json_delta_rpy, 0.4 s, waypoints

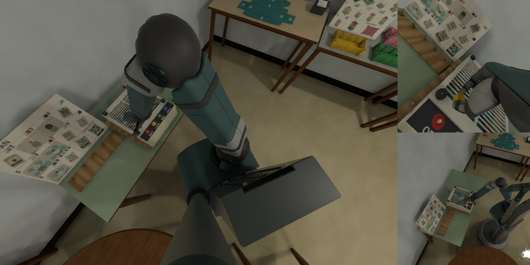R 391 352 916, 0 1 -100, 71 70 1, 6, tips 15 32 124, 16 63 125, 7 45 63. Base. Camera -8 152 1573, 34 -13 -93, -37 -93 0

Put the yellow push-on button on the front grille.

{"arm": {"position": {"x": 11.5, "y": -70.6, "z": -22.4}, "rotation": {"roll": -0.3, "pitch": 0.3, "yaw": -7.3}, "grip": 0.00, "thumb": {"thumb_x": 1.7, "thumb_y": 13.8, "thumb_z": -4.3}, "index": {"index_x": 1.6, "index_y": -13.8, "index_z": -4.5}, "middle": {"middle_x": 0.0, "middle_y": 0.0, "middle_z": 0.3}}}
